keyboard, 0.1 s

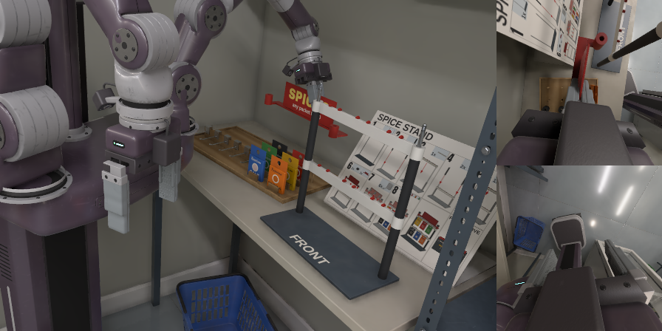R -112 319 541, 1 100 0, -47 1 -88, 94. L 231 340 1190, 25 86 -43, -85 -2 -53, 7. Base. Camera 601, 4 41 91, 99 -10 0

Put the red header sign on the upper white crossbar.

R> w1 L> d1 r5 s3 x7
